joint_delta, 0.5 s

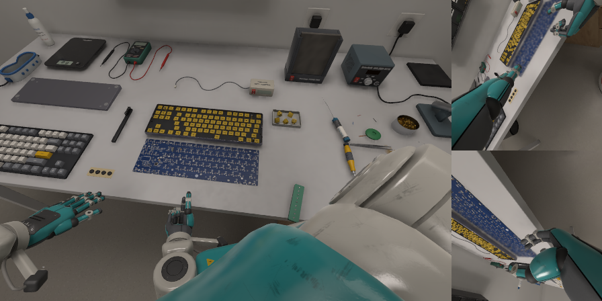R joints 4 11 -64 109 -55 -96 -79, 262 -68 71, 79 -61 7, 22 17 -96, 30, tips 10 11 82, 16 51 83, 4 51 83, -6 27 43, -14 26 39. L joints 82 61 -99 121 68 -46 12, 308 117 113, -8 9 -99, -60 79 12, 20, tips 37 -68 49, 18 -95 64, 3 -101 68, -11 -95 64, -26 -79 58. Torso joints 348. Head -38 56. Camera 97 -42 476, 44 -34 -83, -61 -79 0

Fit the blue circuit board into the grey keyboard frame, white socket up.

R592547314474605418526499t500500500i500498500m500500500r500499500l500500500 L500500500500501500500501t500500500i500500500m500500500r499500500l500499498
